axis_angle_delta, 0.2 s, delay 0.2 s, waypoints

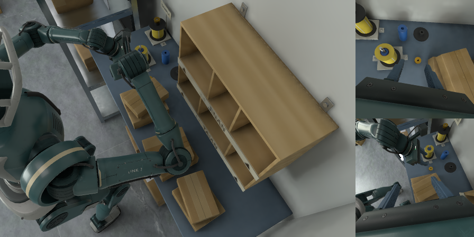R 414 -65 295, 22 53 -82, 93 -38 1, 82. L 534 50 122, 50 -32 -80, -54 -84 0, 54. Base. Camera 116 -558 1053, 34 29 -90, 69 -72 2

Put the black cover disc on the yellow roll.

right position: -3.3 -2.6 1.8; rotation: -0.01 0.27 0.96 2.2
left position: 7.6 -6.6 -1.0; rotation: -0.26 -0.85 0.45 0.4
base: 0.0 0.0 0.0
